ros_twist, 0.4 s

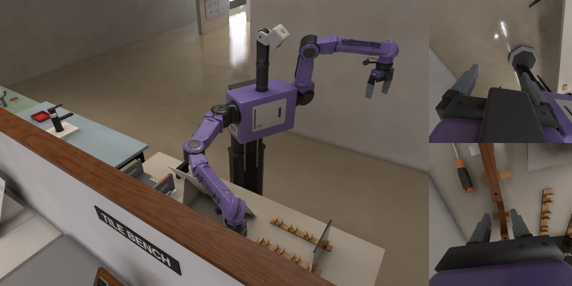R 597 -440 167, -1 0 -100, -50 86 0, 44. L 346 465 498, 0 0 -100, 0 -100 0, 94. Base. Camera 1262 -750 1157, -77 30 -56, 40 91 -6

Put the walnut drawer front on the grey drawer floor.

right_twist: {linear: {x: 0.004, y: 0.002, z: -0.131}, angular: {x: 0.00, y: 0.00, z: 0.00}}
right_gripper: {position: 0.044}
left_twist: {linear: {x: 0.000, y: 0.000, z: 0.000}, angular: {x: 0.00, y: 0.00, z: 0.00}}
left_gripper: {position: 0.094}
cmd_vel: {linear: {x: 0.000, y: 0.000}, angular: {z: 0.000}}
